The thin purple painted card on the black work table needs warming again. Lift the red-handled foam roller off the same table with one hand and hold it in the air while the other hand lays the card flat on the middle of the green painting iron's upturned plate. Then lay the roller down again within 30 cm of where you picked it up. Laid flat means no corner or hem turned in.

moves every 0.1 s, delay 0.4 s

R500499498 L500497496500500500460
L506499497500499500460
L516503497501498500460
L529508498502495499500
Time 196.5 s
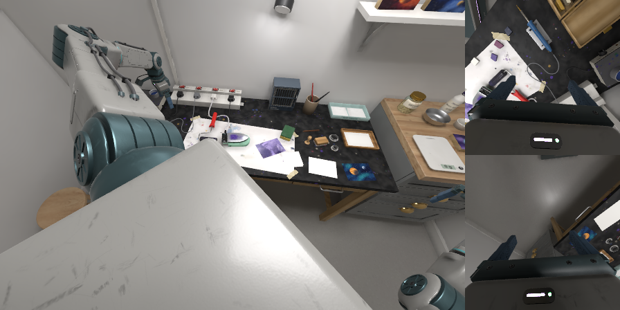C556 R670638287500600500439500580110e602615235 L413658443500600500439500579110e406555365

L540511500504490498500
L548514501506485497463
R500499499 L550515502507482496500
L549515502508481496500
L548515502508480495500
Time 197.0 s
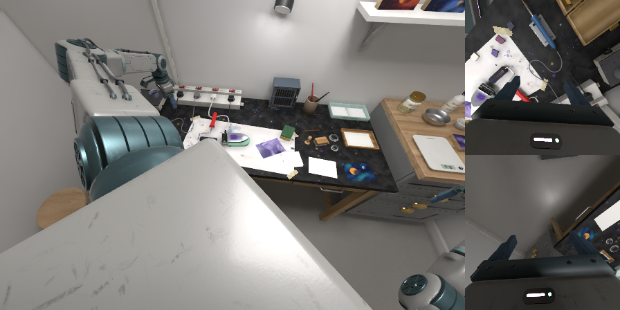C556 R670638287500600500439500580110e602615235 L417659443500600500437500578091e404562363

L547515502508480495500
L546515502508480495500
L546515502508480496500
L546516502508480496500
L546518502508480496500
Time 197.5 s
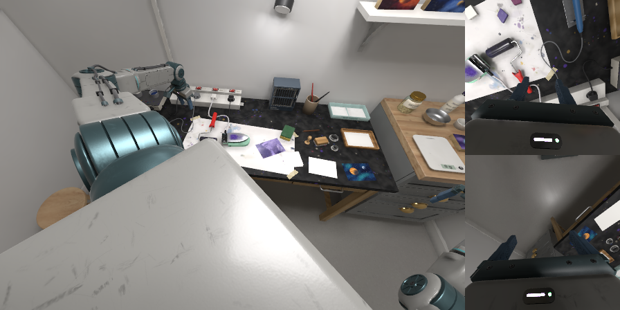C556 R670638287500600500439500580110e602615235 L440667445504599512418497557054e405578360

L546520503508481495500
L540525502507483496500
L527534501505487497500
L514540500503492498500
L504539499
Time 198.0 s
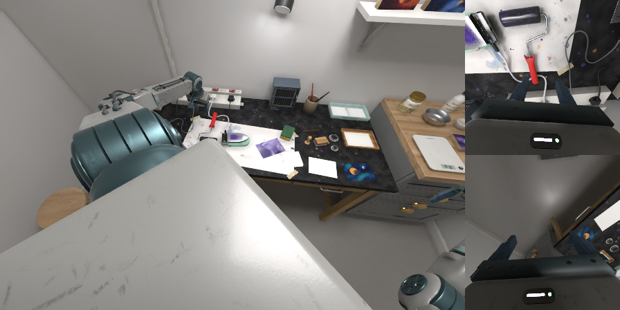C556 R670638287500600500439500580110e602615235 L458675446505597523405497532054e413596357

L500529498
L499516498
hold
hold
hold
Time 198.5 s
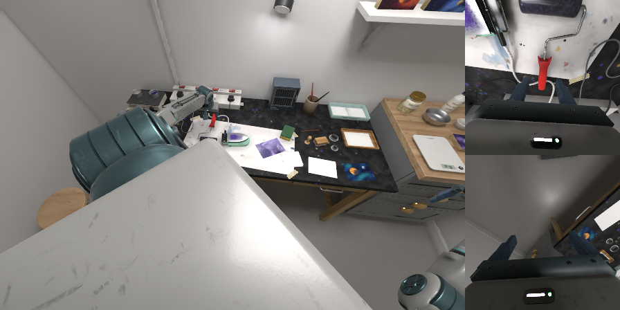C556 R669638287500600500439500580110e602615235 L469691447504595530401500514054e426613353

hold
hold
L499497498
L499496498
hold
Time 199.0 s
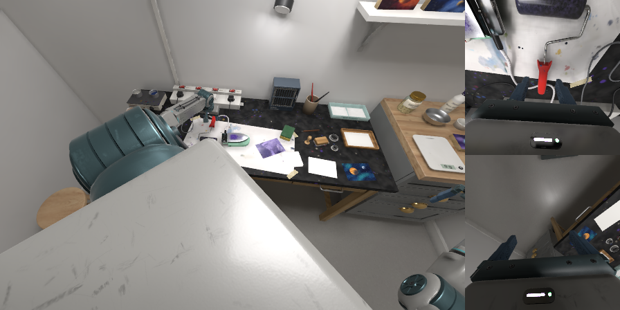C556 R669638287500600500439500580110e602615235 L470694447504595530401500514054e429615352

L499496498
hold
hold
hold
L500509506500499500500
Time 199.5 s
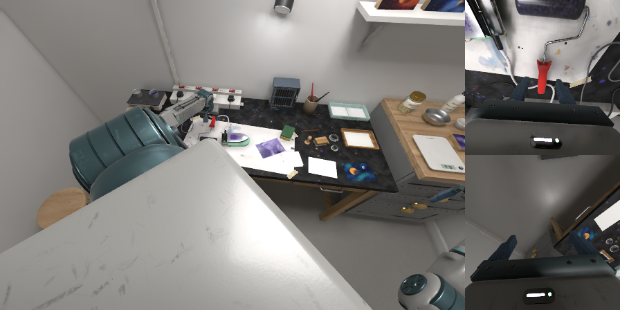C556 R669638287500600500439500580110e602615235 L469694447504595530401500514054e428615352

L501520514
L502530518
L503533518
L502530514
L501523509
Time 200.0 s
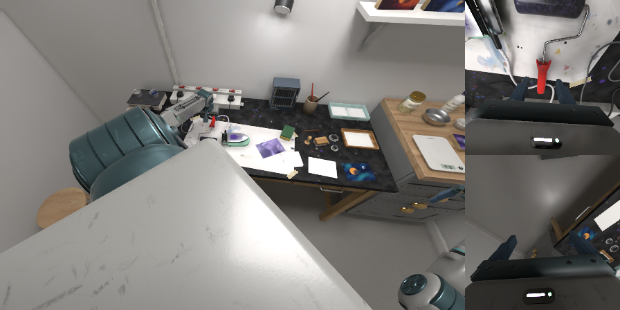C556 R670638287500600500439500580110e602615236 L469695448504595530401500514054e429615353

L500513504
hold
hold
hold
L500498498
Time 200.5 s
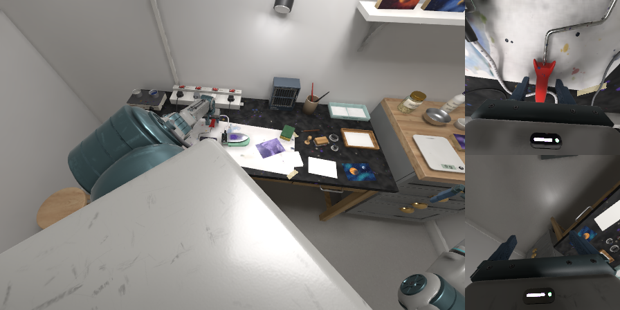C556 R669638287500600500439500580110e601615235 L470708455504595530401500514054e448617357

L500498498501500500460
L500498498501500500460
L500497498500500500460
L500497499500500500460
L500497499500500500475
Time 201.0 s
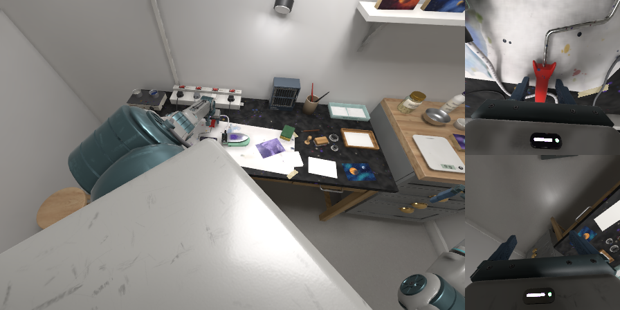C556 R669638287500600500439500580110e602615235 L470709456504595530401500514054e451617358

hold
hold
hold
hold
hold
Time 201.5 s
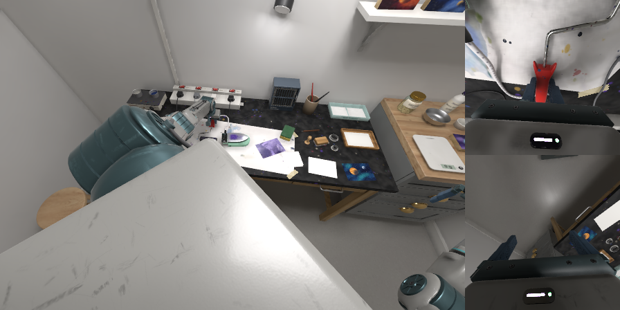C556 R669638287500600500439500580110e602615235 L470709456504595531401500514024e451617358

hold
hold
L500497497
hold
hold
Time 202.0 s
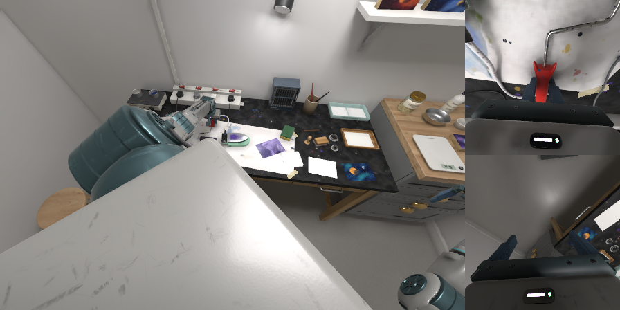C556 R669638287500600500439500580110e602615235 L470709456504595531401500514024e451617358

hold
R496502502502499502460 L500483499
R493507506504497503460 L500467499
R489511511506496506460 L500449499
R486513514508495507463 L503440495499501498500
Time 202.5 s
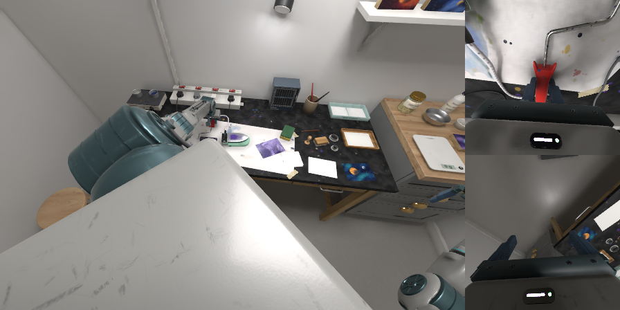C556 R669638287500600500439500580110e602615235 L470709455504595531401500514024e450618358

R484515516509494508500 L516443483498502497500
R482516517510494509500 L532454470497503495500
R482516518511494510500 L545468459496504493500
R481515519511495510500 L551475455495505491500
R481514518512495510500 L554480452493507489500
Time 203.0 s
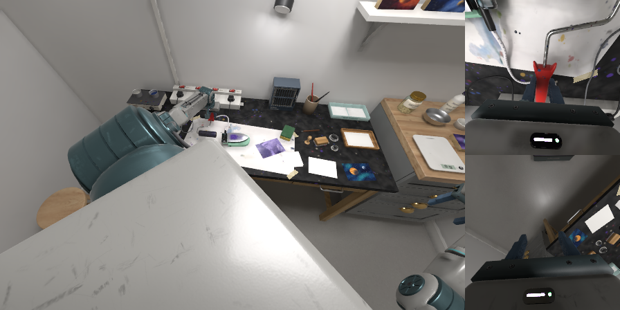C556 R666642291494600506436492577065e601616235 L470696455504595531401500514024e439615356

R479512518512496510500 L555483451492508487500
R479511517512496510500 L556485450491509486500
R478510517511496510500 L556485450491509485500
R479509516511497510500 L556485450491509485500
R480507516512497510500 L556485450492509485500
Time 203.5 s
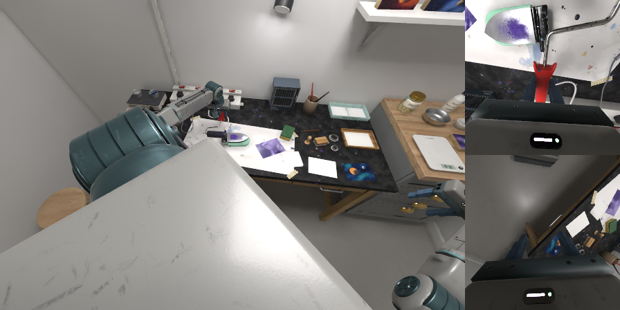C556 R657650300477595521433469567065e600617234 L490680438518596523403513521024e427613353

R480506516512498510500 L556486450492509485500
R480505515512498510500 L556486450492509485500
R480504514512499511500 L556486450491509485500
R481503514511500511500 L555486450491509485500
R482501513511500511500 L555486450492509486500
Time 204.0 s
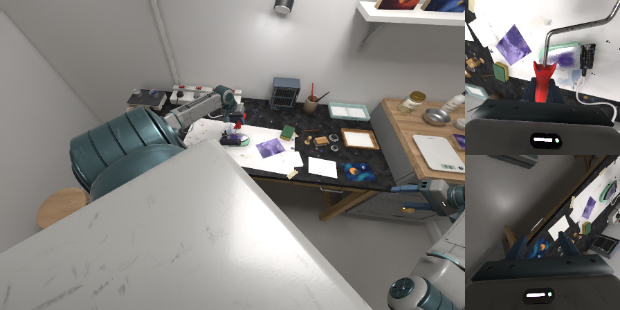C556 R649654308464587534435450558065e598619234 L512675419538592509410534529024e427617349

R482500513511500511500 L554486450492509486500
R483499512512501511500 L554486450492509486500
R484499512512501511500 L554485451492509486500
R485498511511502511500 L554486451492509486500
R485497511511502511500 L553486450492509486500
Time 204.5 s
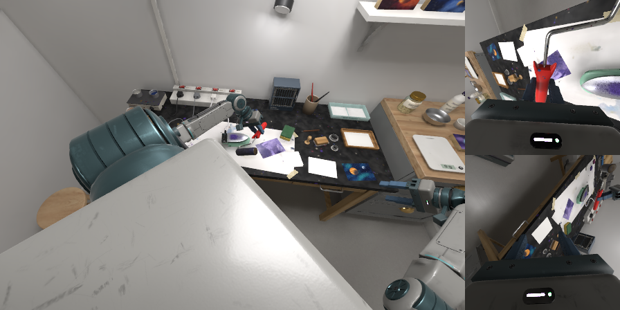C556 R641656315450573547444432547065e597621233 L536670398557582492424556534024e435626343

R486497510511503511500 L553486451492509485500
R488496510511503511500 L552486450492509485500
R489495509510503511500 L552486451492509486500
R491494508510504511500 L552486450492509486500
R491494507510504511500 L552486451492508487500
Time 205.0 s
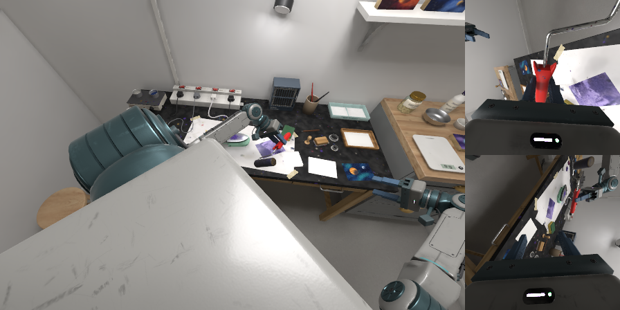C556 R633656321440553560459415533065e595623232 L561664374571565473445575536024e450636334

R493494507510505511500 L552487451493508488500
R494494506510505511500 L552487452494506490500
R495495506509505510500 L551488452495505492500
R496494504508505509500 L548489455496504494500
R497494503507505509500 L545490458
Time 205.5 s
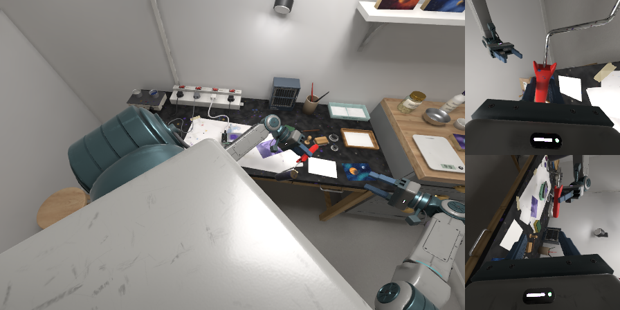C556 R629655326437532570475405521065e593624232 L584659353578545456467589531024e469644322

R498495502506504508500 L538492464499501498500
R498496502504503506500 L530493471
R499497501503502503500 L518495482
hold
hold
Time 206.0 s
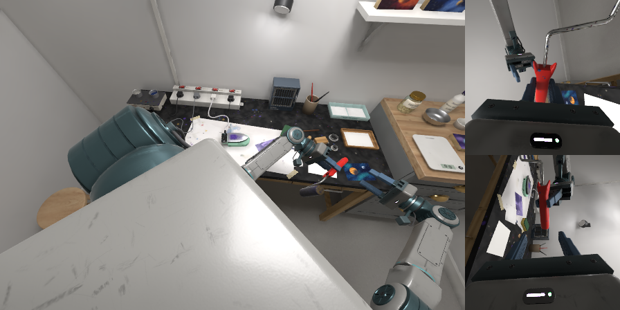C556 R627653329439514578491401510065e591626231 L605655334579534448478594527024e489646309

R498499500500500500500
hold
hold
hold
R499497498 L499499500
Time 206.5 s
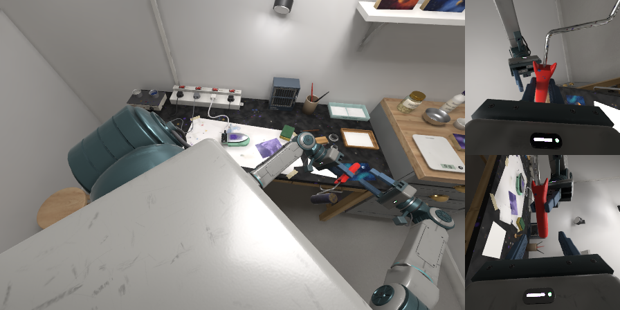C556 R628652329440508580495400507065e591627231 L612654328579533448478594527024e496645302

R498496498 L499500501
hold
hold
hold
hold
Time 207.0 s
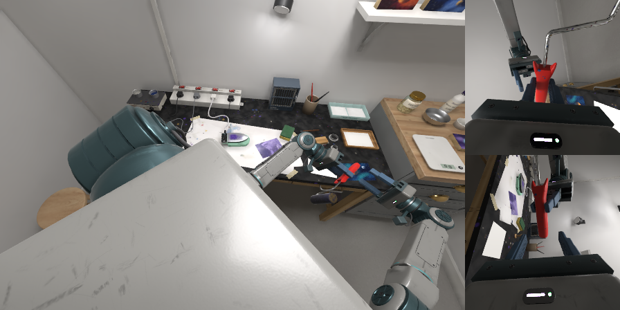C556 R627652329440508580495400507065e591627231 L612654328579533448478594527024e496645302

R492499510
R484501520
R477502530
R475502532
R478501528
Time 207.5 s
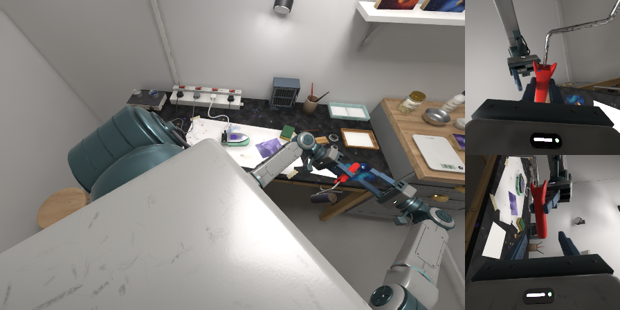C556 R627652329440509580495400507065e590627230 L612654328579533448478594527024e496645303

R483501521
R489500512
hold
hold
hold
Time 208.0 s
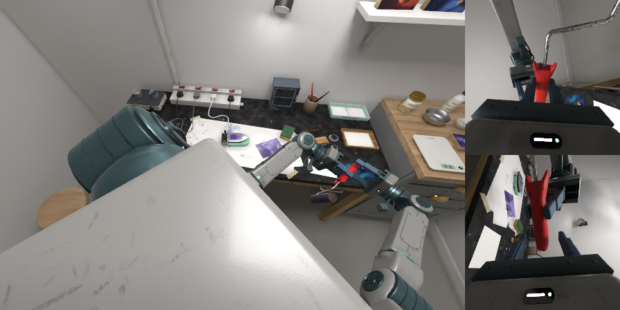C556 R619653341440508580495400507065e587625237 L612654328579533448479594527024e496645302

R499498499500500500460
R499498499500500500460
R499498499500500500460
hold
R499498498500500500460
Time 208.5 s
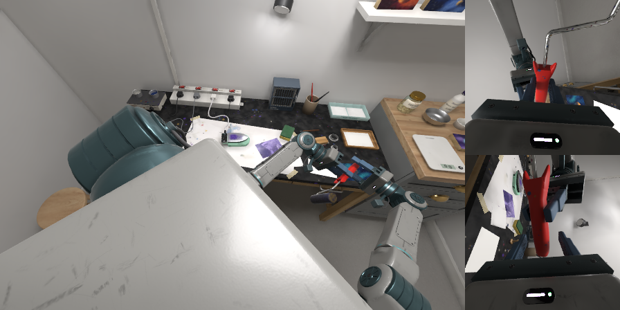C556 R617654344440509580495400507065e586624240 L612654328579533448479594527024e496645303

R499498498500500500474 L499499499
hold
hold
R499498499
hold
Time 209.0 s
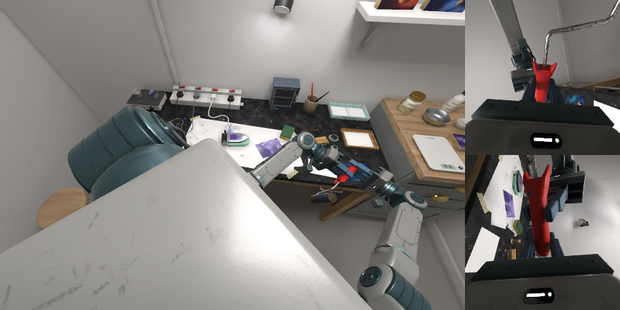C556 R617654344440509580495400507026e586624240 L612654328579533448479594527024e496645303

hold
hold
L499499499500500500540
L499499499500500500540
L499499499500500500540
